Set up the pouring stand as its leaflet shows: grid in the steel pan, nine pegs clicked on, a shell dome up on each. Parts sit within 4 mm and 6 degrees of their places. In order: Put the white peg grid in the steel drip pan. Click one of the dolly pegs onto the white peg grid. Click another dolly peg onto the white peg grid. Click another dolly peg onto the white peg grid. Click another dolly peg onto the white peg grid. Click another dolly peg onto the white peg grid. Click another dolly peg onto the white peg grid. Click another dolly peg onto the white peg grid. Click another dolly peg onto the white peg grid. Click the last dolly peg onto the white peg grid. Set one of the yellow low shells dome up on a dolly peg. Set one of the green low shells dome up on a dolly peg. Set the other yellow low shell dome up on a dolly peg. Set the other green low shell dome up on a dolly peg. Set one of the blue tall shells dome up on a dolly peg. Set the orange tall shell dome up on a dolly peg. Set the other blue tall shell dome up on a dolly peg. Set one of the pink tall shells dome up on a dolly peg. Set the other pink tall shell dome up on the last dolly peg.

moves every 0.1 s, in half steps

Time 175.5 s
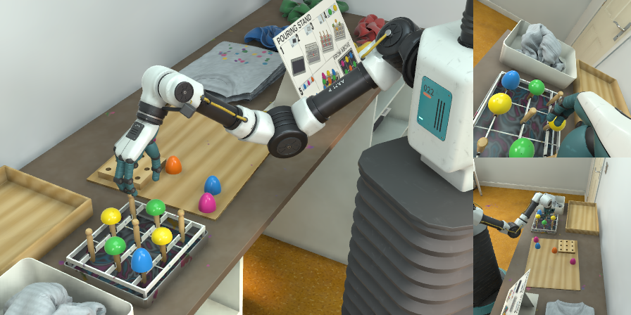C533 R449713550509600496433504426053t515513624i524580625m507581625r490540566l478539560e528700583

R509508619500480500500
R510510617498482500500
R514514616498482502500
R516518615498484502500
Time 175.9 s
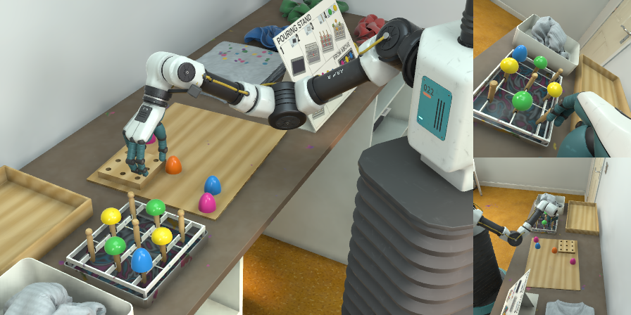C533 R451716573509600497442503418053t515513624i524580625m507581625r490540566l478539560e530697609

R518522615498484502500
R518528613498482502500
R517532611499480504500
R519538609502480508500
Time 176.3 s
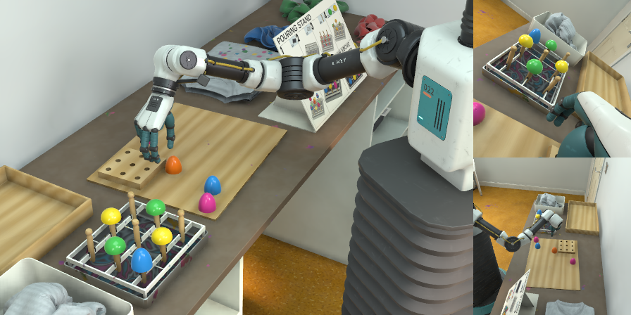C533 R454722596507600498453501412053t515513624i524580625m507581625r490540566l478539560e537689629

R517544603502482510500
R517546593502484510500
R513546575500486508500
R510544551501490506500
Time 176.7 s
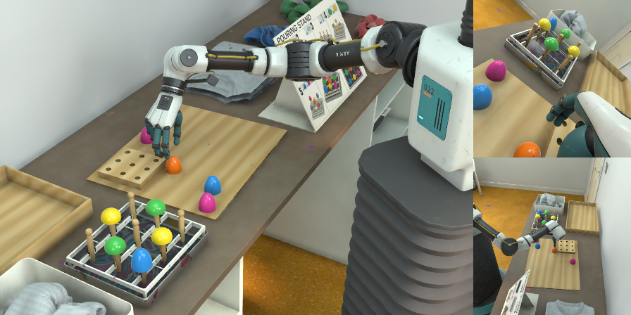C533 R457731613501600499463499407053t515513624i524580625m507581625r490540566l478539560e542682640

R508534527501494504500
R506518509
hold
R502496500
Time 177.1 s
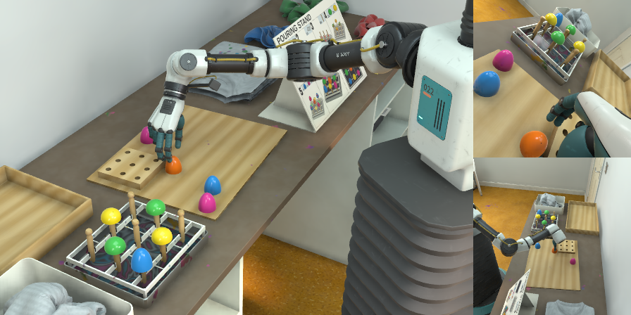C533 R457735615500600499464499407053t515513624i524580625m507581625r490540566l478539560e543683640

hold
hold
R503512497502500500500
R501528496
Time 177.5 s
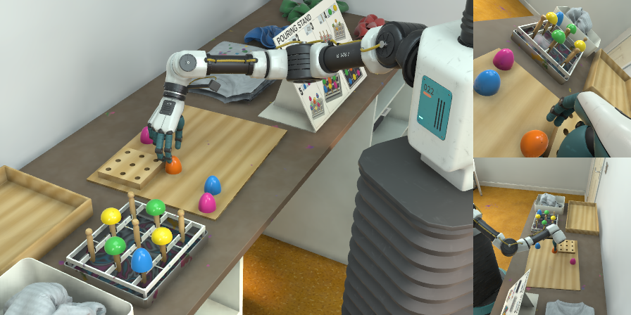C533 R457737615500600500464500407053t515513624i524580625m507581625r490540566l478539560e543683640

R501538496
R502538498
R503536497
R503532497
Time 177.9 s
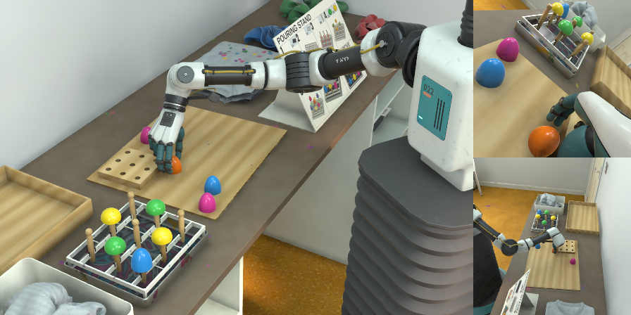C533 R457745615500600500464500407053t515513624i524580625m507581625r490540566l478539560e542688636

R502518500
hold
hold
R504496499
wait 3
R504496499
hold
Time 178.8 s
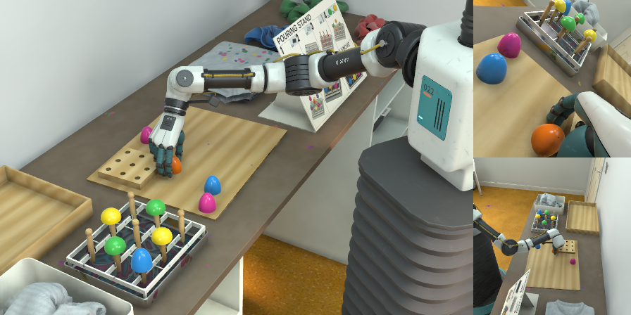C533 R457747615500600500464500407053t515513624i524580625m507581625r490540566l478539560e542689634

hold
hold
Rt500505500i500495500m500495500
hold
Rt500505500i500495500m500495500
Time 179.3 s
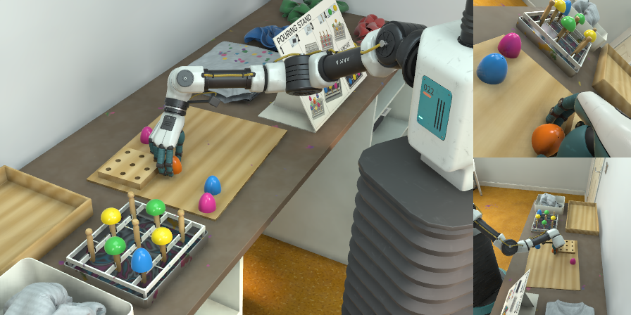C533 R457747615500600500464500407045t515517624i524576625m507576625r490540566l478539560e542689634

Rt500504500i500495500m500495500
Rt500504500i500495500m500495500
Rt500504500i500495500m500495500
Rt500499500i499500500m500495500
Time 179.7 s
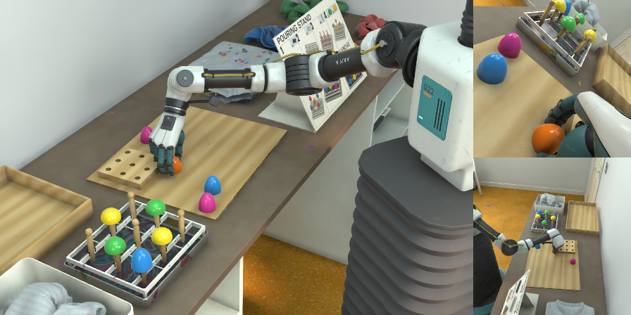C533 R457747615500600500464500407038t515519625i524572626m507572625r490540566l478539560e542689634

Rt500502500i500499500m499500500
Rt501507499i500497499m499499499l501500499
Rt501512498i500494499m500497499r500500497l501500497
R504484499t501509498i499495499m500497499
